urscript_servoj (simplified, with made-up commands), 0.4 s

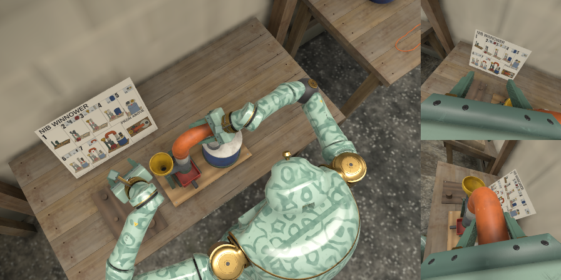R joints 96 21 -64 117 88 -83 -163, 479 78 382, 43 69 -59, 83 -3 56, 55. L joints 113 76 -65 129 108 -112 -85, 495 355 435, 76 12 -64, 17 -99 1, 72. Torso joints 255. Base. Camera 111 283 1495, 27 -19 -94, -57 -82 0
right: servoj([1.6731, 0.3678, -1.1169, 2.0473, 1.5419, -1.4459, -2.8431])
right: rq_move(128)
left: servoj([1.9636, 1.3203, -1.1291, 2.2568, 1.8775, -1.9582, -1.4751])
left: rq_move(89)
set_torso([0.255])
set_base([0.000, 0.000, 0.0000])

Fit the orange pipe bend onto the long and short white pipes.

right: servoj([1.6597, 0.3663, -1.1314, 2.0467, 1.5288, -1.4455, -2.8484])
right: rq_move(165)
left: servoj([1.9628, 1.3166, -1.1302, 2.2536, 1.8760, -1.9590, -1.4749])
set_base([0.000, 0.000, 0.0002])
